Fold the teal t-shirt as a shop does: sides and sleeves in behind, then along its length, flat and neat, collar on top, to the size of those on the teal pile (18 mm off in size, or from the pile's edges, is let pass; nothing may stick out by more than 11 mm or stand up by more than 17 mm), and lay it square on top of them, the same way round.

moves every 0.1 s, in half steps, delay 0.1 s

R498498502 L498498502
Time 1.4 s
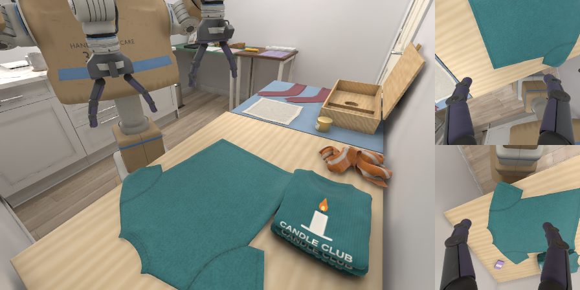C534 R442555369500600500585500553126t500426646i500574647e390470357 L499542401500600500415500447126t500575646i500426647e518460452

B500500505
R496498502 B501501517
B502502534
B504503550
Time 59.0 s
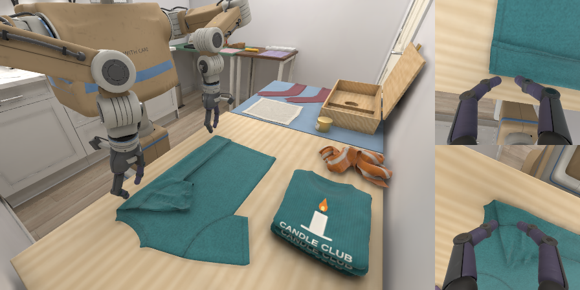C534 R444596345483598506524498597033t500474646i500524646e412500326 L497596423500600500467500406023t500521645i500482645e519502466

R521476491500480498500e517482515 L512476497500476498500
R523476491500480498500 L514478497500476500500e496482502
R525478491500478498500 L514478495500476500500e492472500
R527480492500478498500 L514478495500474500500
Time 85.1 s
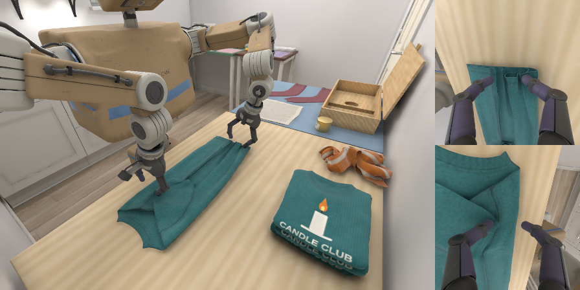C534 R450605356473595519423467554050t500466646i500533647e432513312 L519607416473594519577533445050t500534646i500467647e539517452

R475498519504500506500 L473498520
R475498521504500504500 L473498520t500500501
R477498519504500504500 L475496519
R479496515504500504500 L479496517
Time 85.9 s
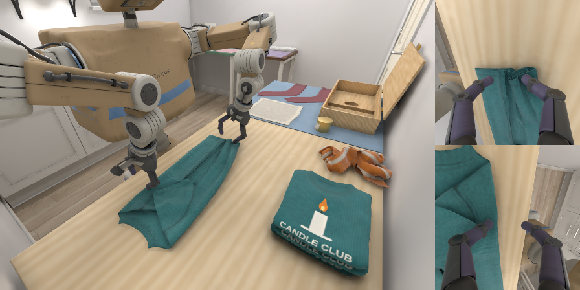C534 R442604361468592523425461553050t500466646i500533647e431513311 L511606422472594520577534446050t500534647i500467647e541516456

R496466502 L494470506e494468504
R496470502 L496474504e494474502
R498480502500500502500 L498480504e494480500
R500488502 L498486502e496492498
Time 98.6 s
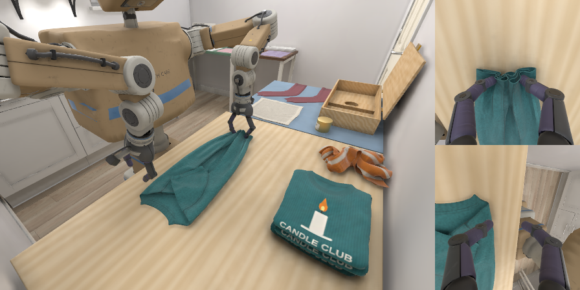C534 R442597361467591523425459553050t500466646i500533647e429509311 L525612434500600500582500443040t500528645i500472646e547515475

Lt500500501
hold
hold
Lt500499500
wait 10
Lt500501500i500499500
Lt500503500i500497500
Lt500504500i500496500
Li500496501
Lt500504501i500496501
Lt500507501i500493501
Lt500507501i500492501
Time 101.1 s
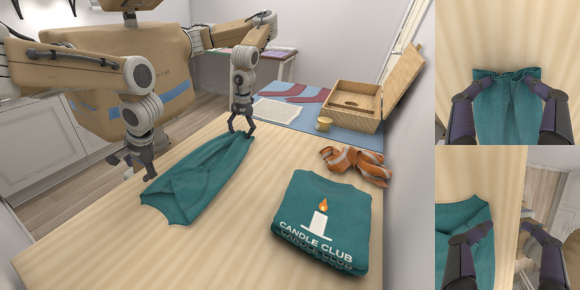C534 R442597361467591524425459553050t500466646i500533647e429509311 L525611434500600500582500443057t500538646i500465646e547515475

Lt500507500i500489500
hold
Lt500507500i500489500
hold
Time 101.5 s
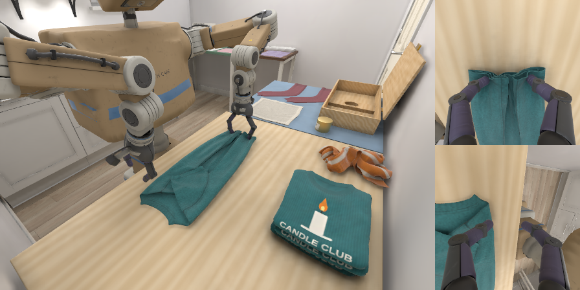C534 R442597361467591523425459553050t500466646i500533647e429509311 L525611434500600500582500443071t500544646i500457646e547515475

Lt500506500i500491500
hold
Lt500506500i500492500
hold
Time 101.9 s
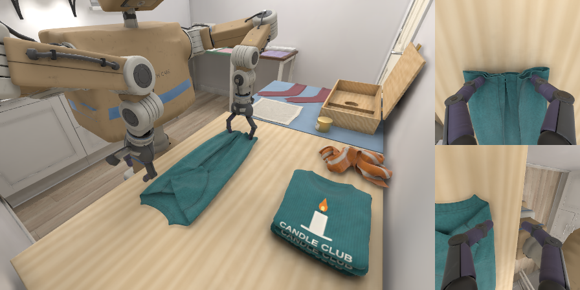C534 R442597361467591523425459553050t500466646i500533647e429509311 L525612434500600500582500443084t500550646i500449646e547515475

Lt500506500i500493500
Li500496500
Lt500506500i500495500
Lt500504500
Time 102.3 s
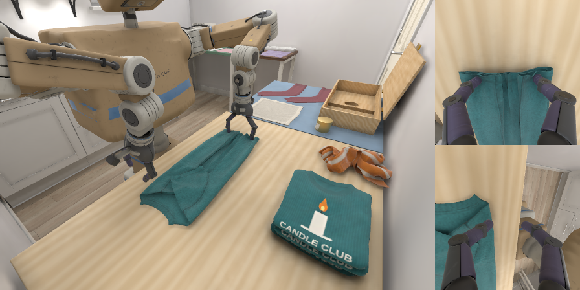C534 R442597361467591523425459553050t500466646i500533647e429509311 L525612434500600500582500443096t500556646i500443646e547515475

Lt500505500i500495500
hold
Lt500505500i500495500
hold
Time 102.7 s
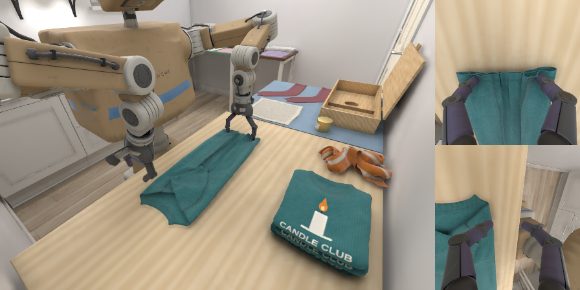C534 R442597361467591523425459553050t500466646i500533647e429509311 L525612434500600500582500443106t500561646i500439646e547515475

Lt500506499i500495500
hold
Lt500505499i500496500
hold
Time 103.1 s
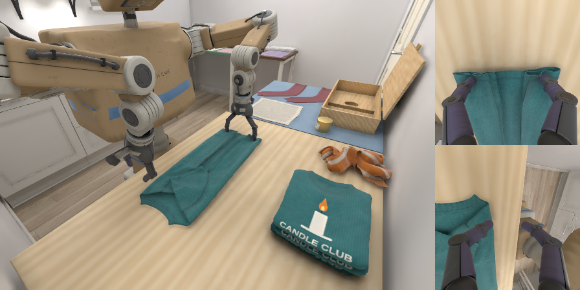C534 R442597361467591523425459553050t500466646i500533647e429509311 L525612434500600500582500443116t500567645i500434646e547515475

Lt500503500i500497500
hold
Lt500502500i500497500
hold
L498498502t500503500i500496500
L498496502i500497500
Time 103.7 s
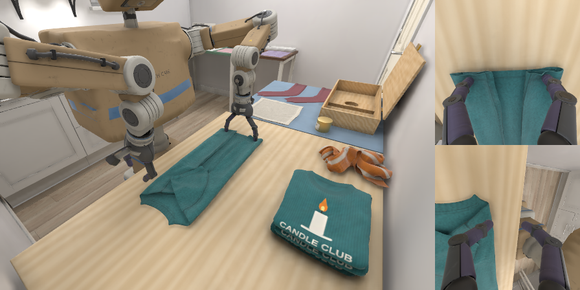C534 R442597361467591523425459553050t500466646i500533647e429509311 L525612434500600500582500443126t500571645i500429646e547515475

L498494502t500503501i500496500
L498490500t500501501
L498484500t500501501i500497500
L498480500t500500501i500500501
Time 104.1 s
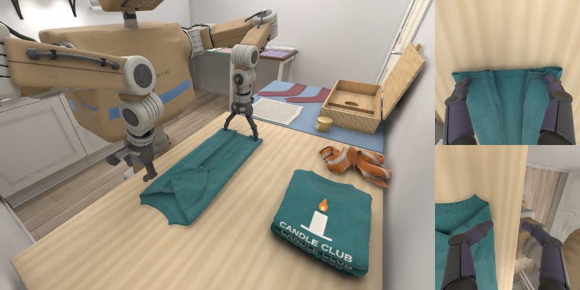C534 R442597361467591523425459553050t500466646i500533647e429509311 L525610434500600500582500443126t500574646i500424646e547514475

L498478502t500501500
L498476502i500502501
L500474502i500502500
L498478500
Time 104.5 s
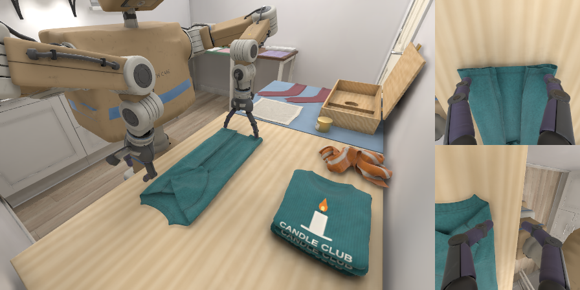C534 R442597361467591523425459553050t500466646i500533647e429509311 L525606434500600500582500443126t500575646i500426647e546511476

L498482500
L498488502
hold
hold
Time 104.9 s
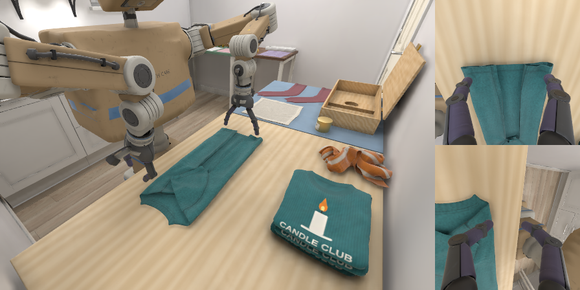C534 R442597361467591523425459553050t500466646i500533647e429509311 L525603434500600500582500443126t500575646i500426647e546510477

hold
R498494500 L498494500
R498484500e500502496 L498484500e506506500
R498468502e498502492 L498468500e508506504
R500452502e498498492 L498454500e508498506
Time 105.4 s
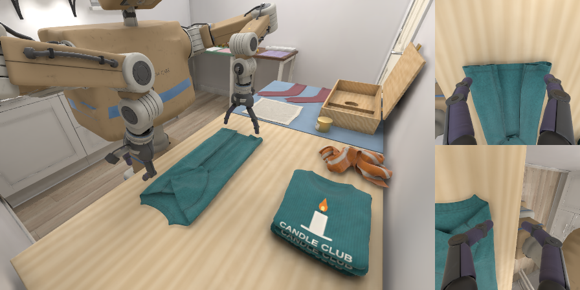C534 R442593361467591524425459553050t500466646i500533647e428509310 L525600434500600500582500443126t500575646i500426647e547510478

R498448502e498490494 L498450502e506490504
R498448502e500480496 L498446502e504482502
R498452502e502478498 L498452502e502480500
R498454502e502478498 L498454502e502478500
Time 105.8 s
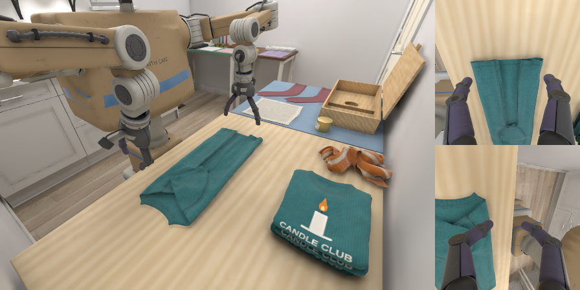C534 R442583361467591524425459553050t500466646i500533647e428505309 L525589434500600500582500443126t500575646i500426647e548506479

R498454502e502480500 L498454502e500472498
R498456502e502476500 L498454500e500466498
R498462502e502470500 L498462502e498464498
R498474502e504474502 L498474502e500472496
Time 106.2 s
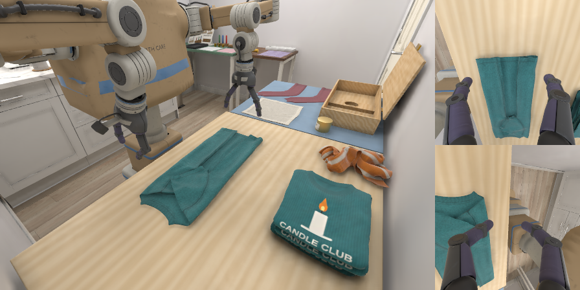C534 R442574361467591524425459553050t500466646i500533647e428500309 L525581434500600500582500443126t500575646i500426647e548499479

hold
hold
hold
hold
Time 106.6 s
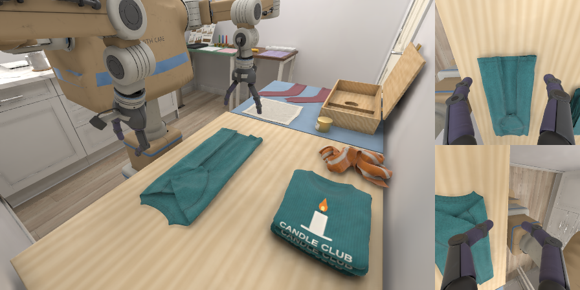C534 R442573361467591524425459553050t500466646i500533647e428499309 L525580434500600500582500443126t500575646i500426647e548498479

hold
R500498500t500505500i500495500 L498498500500502500500t500491500i500509500
R504498500500502498500e498490500 L500498496500504498500t500488500i500512500e497494490
R508500502498506496500t500505500i500495500e498486500 L502498492500506498500t500489500i500511500e495486488
R512500503498508494500t500505500i500495500e496486500 L505498488502508496500t500492500i500510500e495486480
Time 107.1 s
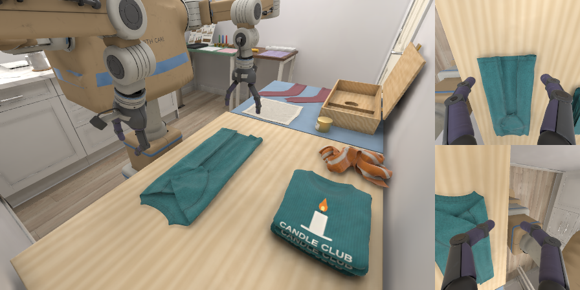C534 R443573361468592524426460553042t500470646i500529647e428497309 L525580433501600500581500441111t500565646i500437647e547497477

R518502503498512492500t500503499i500495499e496486500 L507500482502510496500t500494500i500511500e493486476
R526504504498516492500t500512497i500482495e496484502 L509502479502512496500t500495500i500511500e492486467
R532508504499518490500t500505499i500493498e498482502 L512504473502516494500t500494500i500511500e488480463
R536508506499520488500t500511497i500485495e498486502 L514504471502518492500t500493500i500511500e484478459
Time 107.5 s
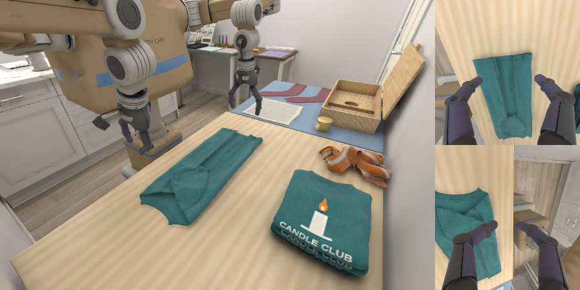C534 R448575362474593525429464561022t500479644i500518644e428494309 L527581429503600502576499435091t500556646i500449647e546493471

R540508506497522486500t500495502i500508503e500494500 L514504467502520492500t500492500i500511500e483476457
R542508509497524484500 L514504465502522492500t500492500i500511500e481480455
R545510511497524484500 L518504463503524490500t500492500i500512500e477478453
R545510511497524486500i500505501 L518506463503522490500t500492500i500512500e479488455
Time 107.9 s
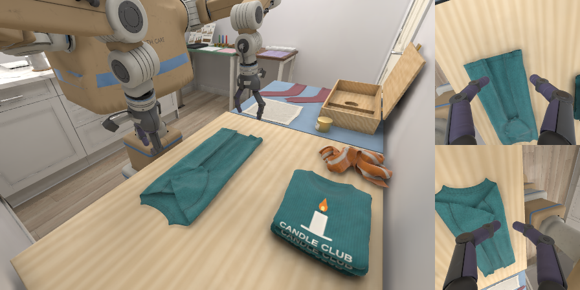C534 R457577363488596527437472572028t500477646i500521646e428494310 L531582422509600504565497424068t500547646i500462647e541488462

R547510513499524486500 L518506465503522490500t500492500i500511500
R547510513499524484500 L516506467502522492500t500489500i500506500
R547510515497524484500 L516506465504522492500t500488500i500504500
R547508517497524484500 L516504465505522490500t500488500
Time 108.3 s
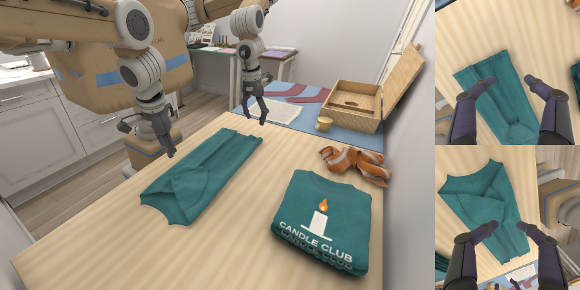C534 R468580365503597526448479583032t500475646i500524647e431497311 L535584414516599504551496414045t500535647i500473647e538488454

R547508517497524484500 L516504465503522490500t500494498i500512497
R549510517497526484500 L516506465502522492500t500496499i500501499
R549510519497524486500 L518506465502522492500
R551510521497524486500 L518506467503522490500t500499501i500495501
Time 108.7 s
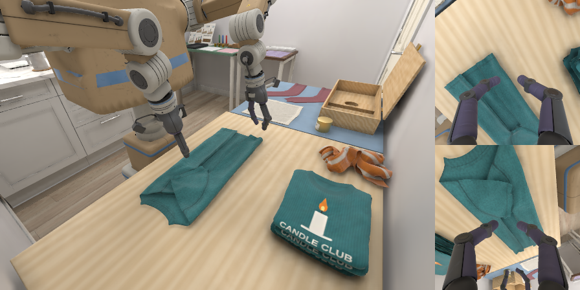C534 R478582368517596522462486591032t500475646i500524647e436500313 L539586406522597505537496407030t500526645i500479646e533490446

R553510521497524484500 L516504465503522490500
R551510521497524484500 L516504465502522492500
R551510523497524486500 L516506465502522492500
R553510525497524486500 L516506467503522490500
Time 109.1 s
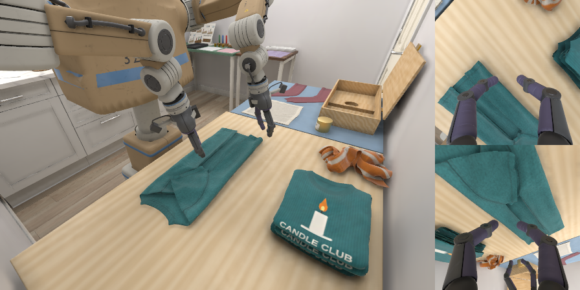C534 R490585372530594516477491597032t500475646i500524647e444503319 L543587398528596503521497402033t500525646i500476646e529492440

R555510525497524484500 L516506467503524490500
R556510527497524484500 L518504465505524490500
R556510527497524484500 L518504465504522492500
R556510527497524484500 L516506465502522492500e481528477
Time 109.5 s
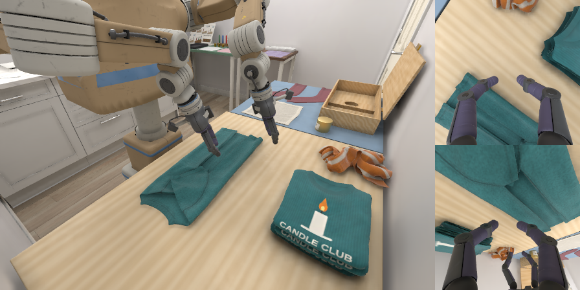C534 R503588377542590508493495600032t500475646i500524647e452507328 L547589390535594501504499400033t500525646i500476646e524494434

R554510527497524486500 L514506469502522492500e487530483
R552508527497522486500 L514504471502520492500e489532485
R547506525499518488500 L514502473502518492500e487528485
R539506522499516490500 L511504477502516492500e487524485
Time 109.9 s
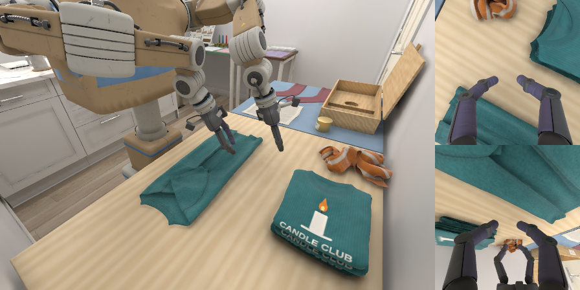C534 R514590382551586498509496600032t500475646i500524647e459511339 L551591383539592498489502401033t500525646i500476646e521500431

R529504518498512492500 L507502482500512494500e487518489
R521502513498510492500 L505500486500508496500e492520492
R515500509498508494500 L502500492500506498500
R510500507 L500500496500504498500
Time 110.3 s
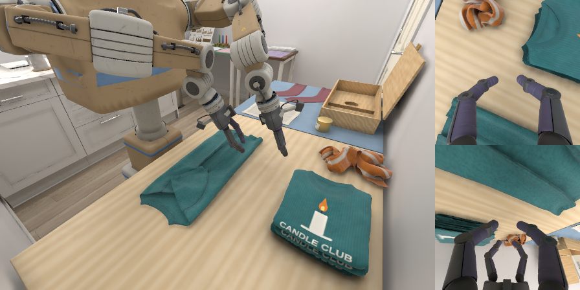C534 R521592385555583493518496598032t500475646i500524647e462513345 L553592379542591496482504402033t500525646i500476646e519503430

hold
hold
hold
hold
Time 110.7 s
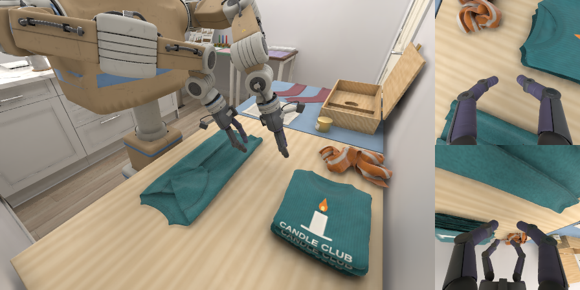C534 R522592386556583492519496598032t500475646i500524647e462513346 L553592379542590495480504402033t500525646i500476646e519503429

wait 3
B498498496
B491491485
L496496502 B481482470
R490494497 B472473455
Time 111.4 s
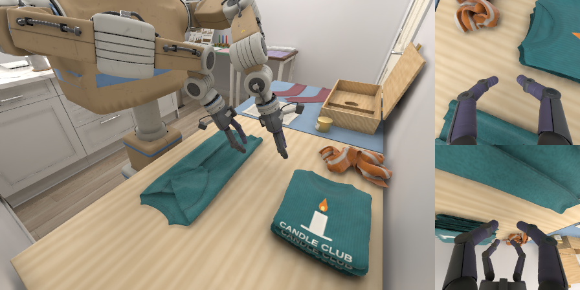C534 R518592383555583491521497598032t500475646i500524647e453513344 L549592375542591494478504403033t500525646i500476647e514503425

B464466442
B458462434
B456460430
B458462433
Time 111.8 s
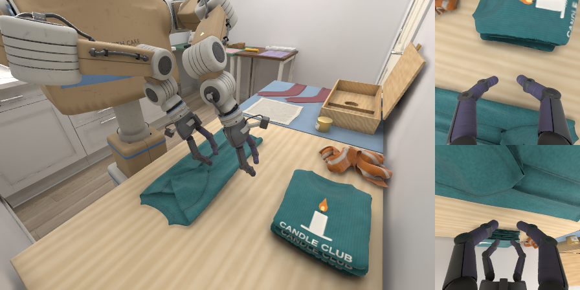C534 R486591366553583482538496593032t500475646i500524647e415513339 L515592353541590487461504408033t500525646i500476647e489503408

B461464438
B468470449
B477478462
B486487477
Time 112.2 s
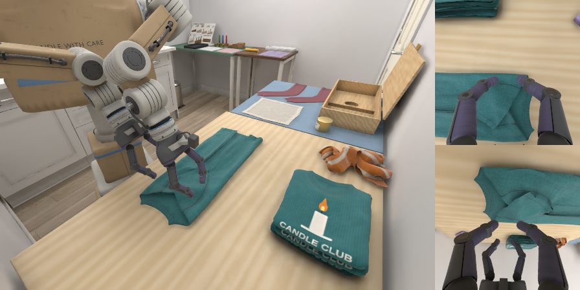C534 R453591356550583473553496585032t500475646i500524647e382513341 L480591338538590480447504416033t500525646i500476647e465503397

hold
hold
hold
hold
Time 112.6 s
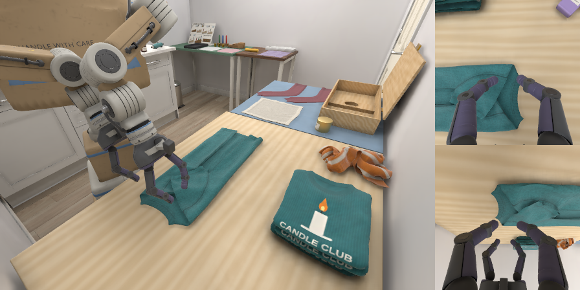C534 R449592355548583472555496584032t500475646i500524647e378513341 L475592336537590479444504417033t500525646i500476647e463503396

L494494504
hold
hold
hold
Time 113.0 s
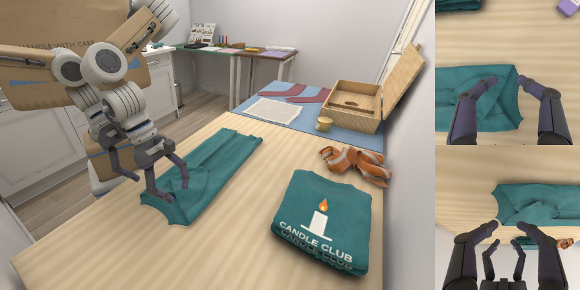C534 R449592355549583472555496584032t500475646i500524647e378513341 L475592336537590479444504417033t500525646i500476647e463503396

R498500502 L498500504
R498502502 L498502504
R498508502e498504498 L498508502e500520500
R500514502e500512500 L500512502e498526502
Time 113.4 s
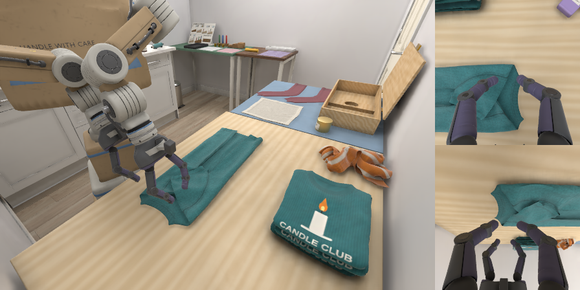C534 R449592355549583472555496584032t500475646i500524647e378513341 L475592337537590479444504417033t500525646i500476647e463505396

R500518502 L500518504e498528500
R500520502 L500520504
R498524502 L500524504
R498526502 L500524502
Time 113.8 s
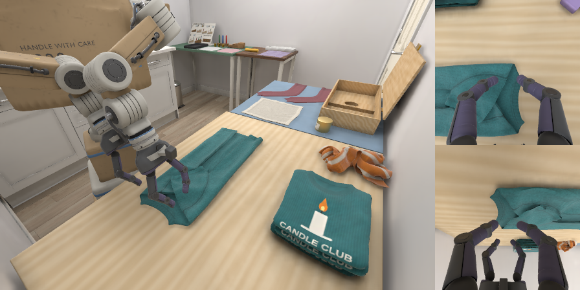C534 R449597355548583472555497584032t500475646i500524647e378517342 L475597337537590479444504417033t500525646i500476647e463509396

R498526502 L498526504e496532504
R500526502500502500500 L498526504e496540502
R500528502 L500528504
R500526502 L500526504
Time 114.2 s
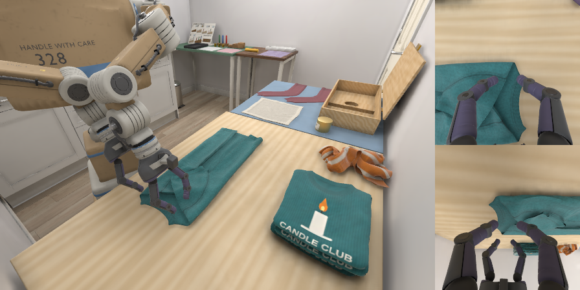C534 R449603355548583471556497583032t500475646i500524647e378521343 L475603337537590479445504417033t500525646i500476647e462516397

R498526502 L498524504500502500500
R498522502 L498522502
R500518502 L498520502
R498516504 L500514504
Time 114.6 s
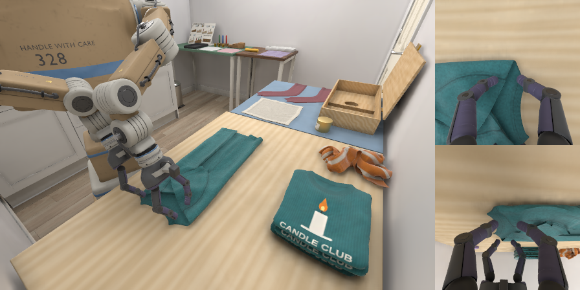C534 R449609355548583471556497583032t500475646i500524647e378524344 L475609336537591479444504417033t500525646i500476647e460520397

R498510502 L500510504
R500504502 L500504504
R500500502
hold
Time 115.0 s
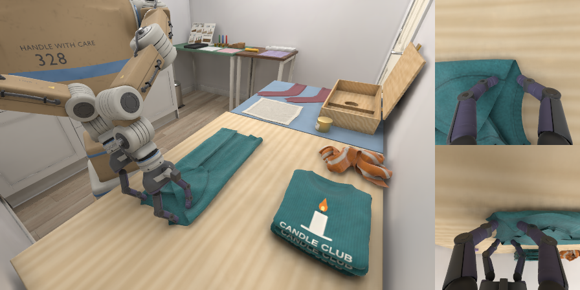C534 R449611355548583471556497583032t500475646i500524647e378526344 L475611336537591479444504417033t500525646i500476646e459521397

R498498502
hold
hold
hold
L498496506
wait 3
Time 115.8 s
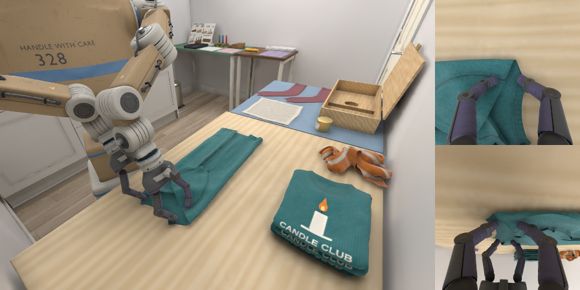C534 R449611355548583471556497583032t500475646i500524647e378526344 L475611337537591479444504417033t500525646i500476646e460521397

L500498504
R498500502 L498500504
R498502502 L498502504
R500504500 L498502504
R500504500 L498502506
Rt500499500
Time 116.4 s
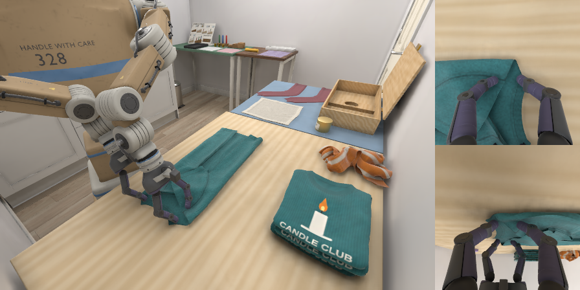C534 R449612355548583471556497583032t500476646i500524646e378526344 L475612337537590479444504417033t500525646i500475646e459522397

R500502502t500504499i500495499 L500502506t500496499i500505499
R502502506t500511497i500483495 L502504508t500488496i500517495
R502502508t500520493i500471488 L503502510t500479492i500529488
R502502506t500525488i500464481 L503500510t500475488i500535481
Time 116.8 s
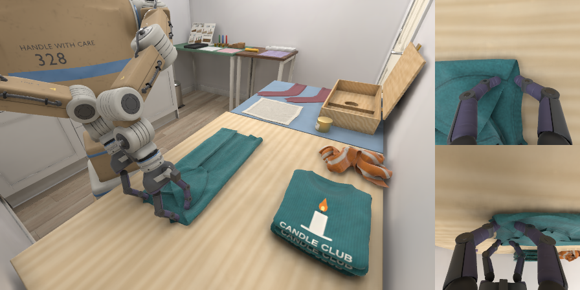C534 R450612356548583471555496583007t500486643i500510642e379526345 L475612337537591479444504417007t500513642i500490642e460522397

R502500506t500521490i500472485 L503498510t500480491i500527485
R502498506t500517493i500478489 L501498510t500487496i500517493
R502500506t500518492i500476487 L502500508t500493499i500509498
R504500506t500520490i500474485 L504500508t500495499i500507498
